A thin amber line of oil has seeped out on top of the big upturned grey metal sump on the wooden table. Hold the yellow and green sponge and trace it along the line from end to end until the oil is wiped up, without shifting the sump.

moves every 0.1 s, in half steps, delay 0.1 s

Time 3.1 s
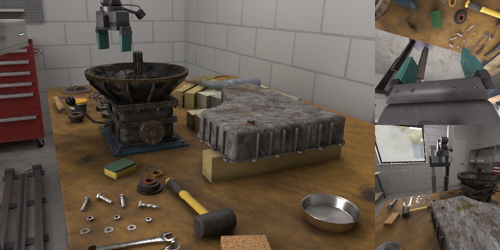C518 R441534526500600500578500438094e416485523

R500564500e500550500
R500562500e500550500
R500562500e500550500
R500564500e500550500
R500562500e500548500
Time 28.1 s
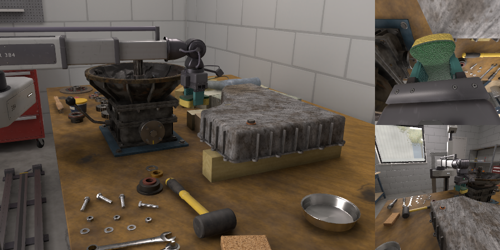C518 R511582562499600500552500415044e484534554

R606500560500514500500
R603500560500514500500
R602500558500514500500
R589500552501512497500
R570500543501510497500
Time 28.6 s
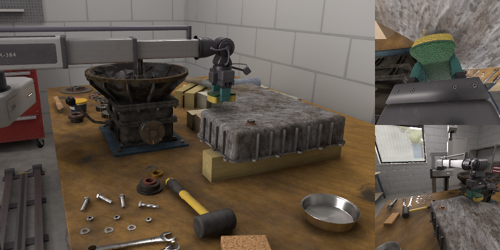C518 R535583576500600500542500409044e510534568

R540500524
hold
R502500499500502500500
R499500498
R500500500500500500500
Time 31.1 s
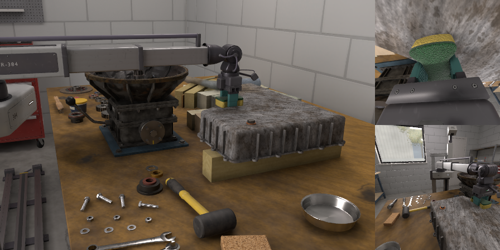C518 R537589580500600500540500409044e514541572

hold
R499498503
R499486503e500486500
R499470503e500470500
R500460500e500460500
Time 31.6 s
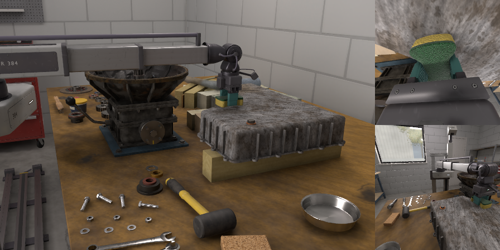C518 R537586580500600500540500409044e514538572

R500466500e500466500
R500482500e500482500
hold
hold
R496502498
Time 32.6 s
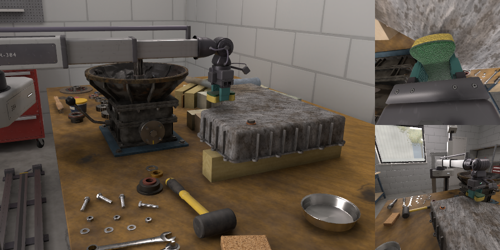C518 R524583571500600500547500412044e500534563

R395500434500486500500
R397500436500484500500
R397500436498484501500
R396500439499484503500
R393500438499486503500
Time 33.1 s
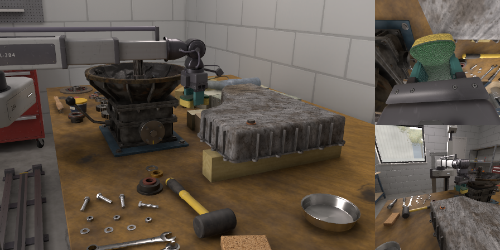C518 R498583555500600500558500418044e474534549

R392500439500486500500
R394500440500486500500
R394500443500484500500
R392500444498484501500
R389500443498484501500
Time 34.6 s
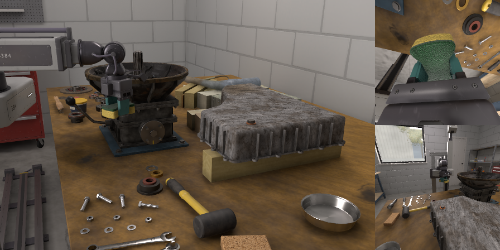C518 R441583526500600500578500438044e416534523

R500506500e502506499
R500516500e502516499
R500528500e502528499
R500538500e502538499
R500550500e502544499
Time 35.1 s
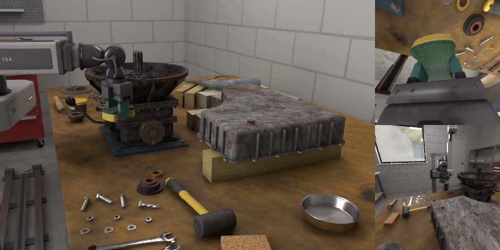C518 R441588526500600500578500437044e416538523

R500560500e502548499
R500562500e502550499
R500564500e502550499
R500564500e502550499
R500564500e502550499
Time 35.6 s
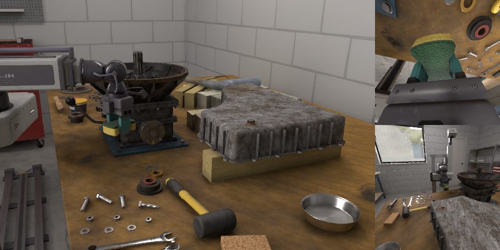C518 R441600526500600500578500437044e416551523

R500562500e502548499
R500562500e502550499
R500562500e502550499
R500564500e502550499
R500562500e500550500
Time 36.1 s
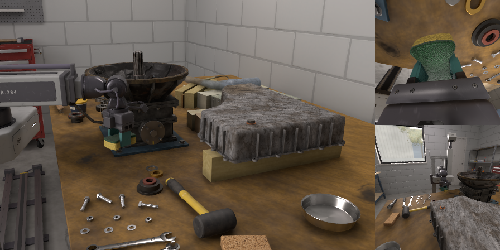C518 R441613526500600500578500437044e416563523

R500564500e502550499
R500564500e500550500
R500564500e500550500
R500564500e502550499
R500564500e500550500
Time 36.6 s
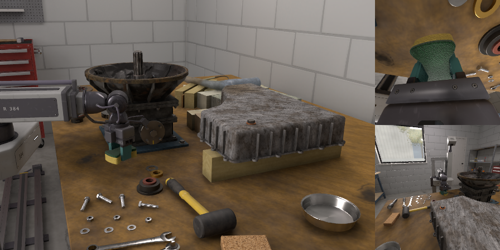C518 R441624526500600500578500437044e416576523

R500562500e500550500
R500556500e502550499
R500546500e500546500
R500532500e500532500
hold
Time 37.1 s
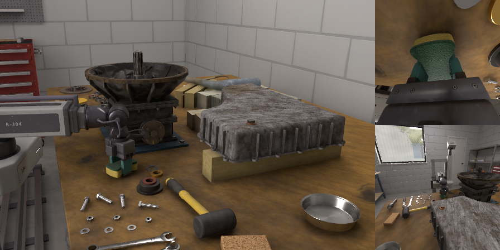C518 R441636526500600500578500437044e416587523

hold
hold
R500500500500500500540
R500500500500500500540
R500500500500500500540
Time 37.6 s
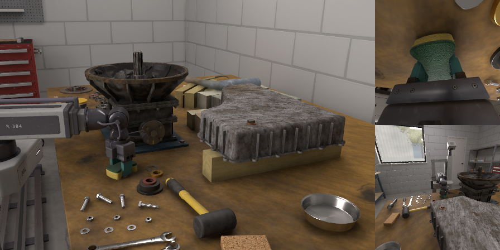C518 R441636526500600500578500437049e416587523

R500500500500500500540
R500500500500500500530
hold
hold
hold
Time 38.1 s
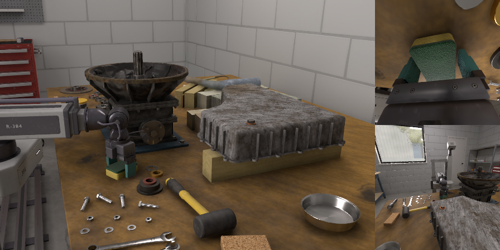C518 R441636526500600500578500437086e416587523

hold
hold
R500498500
R500488500e500488500
R500472500e500472500
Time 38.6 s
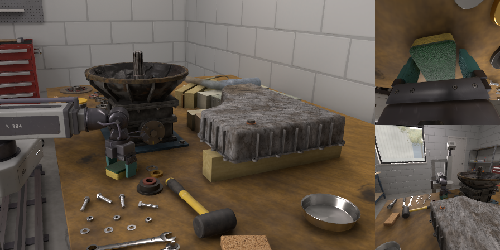C518 R441635526500600500578500437086e416587523

R500454500e500458500
R500442500e502450499
R500434500e500450500
R500436500e500450500
R500436500e500450500
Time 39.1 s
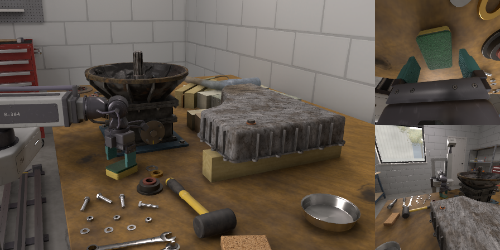C518 R441624526500600500578500437086e416575523

R500440500e500452500
R500438500e502452499
R500438500e502450499
R500444500e502450499
R500458500e500458500
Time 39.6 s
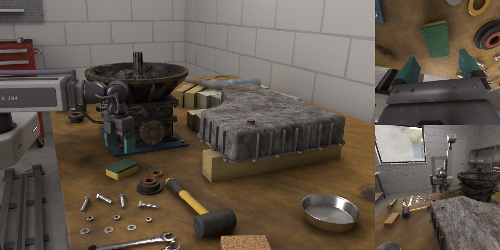C518 R441611526500600500578500437086e416563523

hold
hold
hold
hold
hold
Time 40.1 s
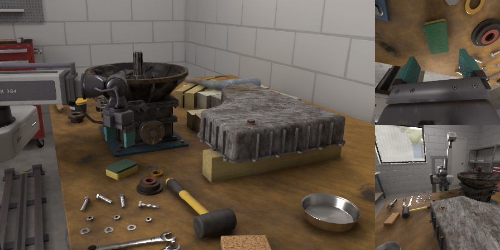C518 R441609526500600500578500437086e416560523

hold
hold
hold
hold
hold
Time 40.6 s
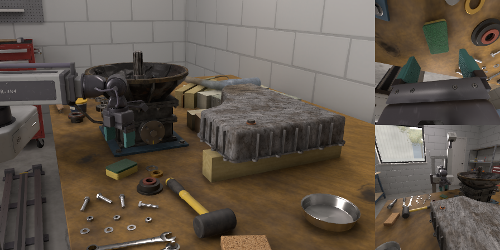C518 R441609526500600500578500437086e416560523

hold
hold
hold
hold
hold
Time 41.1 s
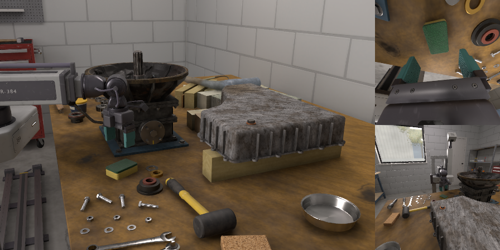C518 R441609526500600500578500437086e416560523

hold
hold
hold
hold
hold
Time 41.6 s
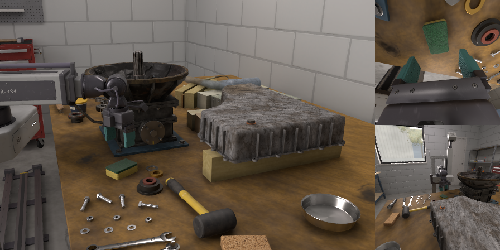C518 R441609526500600500578500437086e416560523

hold
hold
hold
hold
hold
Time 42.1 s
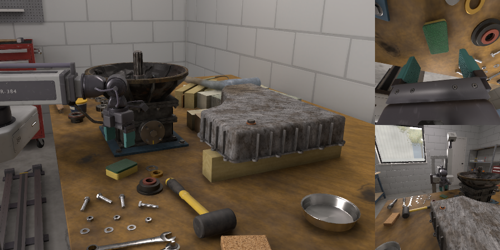C518 R441609526500600500578500437086e416560523

done
